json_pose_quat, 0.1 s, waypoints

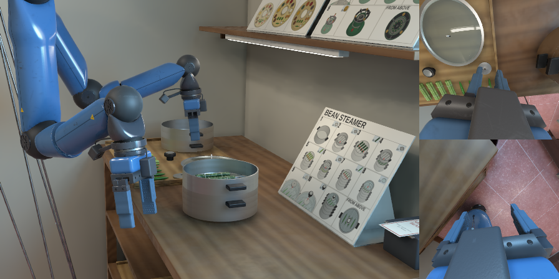R 251 -515 151, 9 -15 -98, -60 -80 7, 94. L 569 135 154, 10 -2 -99, -31 -95 -1, 31. Base. Camera 39 -1585 559, 31 92 -23, 95 -32 1
{"right": {"position": [0.251, -0.515, 0.151], "rotation": [0.059, 0.946, -0.313, 0.065], "gripper": 0.094}, "left": {"position": [0.569, 0.135, 0.154], "rotation": [0.003, 0.986, -0.156, 0.053], "gripper": 0.031}, "base": [0.000, 0.000, 0.000]}

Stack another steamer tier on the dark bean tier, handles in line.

{"right": {"position": [0.250, -0.515, 0.151]}, "left": {"position": [0.574, 0.211, 0.154], "rotation": [0.003, 0.978, -0.206, 0.041]}}
